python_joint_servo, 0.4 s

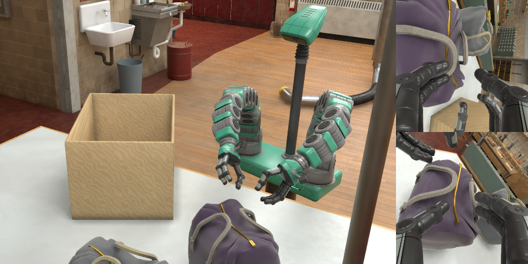R joints -34 17 5 9 28 11 10, 841 297 344, 62 66 -42, 74 -30 61, 36, tips 0 -27 146, 12 26 147, -12 26 147. L joints 18 11 8 15 42 16 101, 833 417 349, 83 -29 -48, 40 -30 87, 37, tips 0 28 146, 12 -26 147, -12 -26 147. Camera 1961 1133 1152, -68 -61 -41, -68 74 3
right.servo_j([-0.594, 0.290, 0.082, 0.159, 0.484, 0.201, 0.177])
right.gripper.move(0.036)
right.move_thumb(0.000, -0.027, 0.146)
right.move_index(0.012, 0.026, 0.147)
right.move_middle(-0.012, 0.026, 0.147)
left.servo_j([0.321, 0.197, 0.145, 0.263, 0.741, 0.288, 1.755])
left.gripper.move(0.037)
left.move_thumb(0.000, 0.028, 0.146)
left.move_index(0.012, -0.026, 0.147)
left.move_middle(-0.012, -0.026, 0.147)

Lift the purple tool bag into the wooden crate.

right.servo_j([-0.595, 0.290, 0.083, 0.160, 0.486, 0.199, 0.175])
right.gripper.move(0.037)
right.move_index(0.012, 0.027, 0.147)
right.move_middle(-0.012, 0.027, 0.147)
left.servo_j([0.274, 0.219, 0.160, 0.256, 0.764, 0.275, 1.709])
left.move_index(0.012, -0.027, 0.147)
left.move_middle(-0.012, -0.027, 0.147)
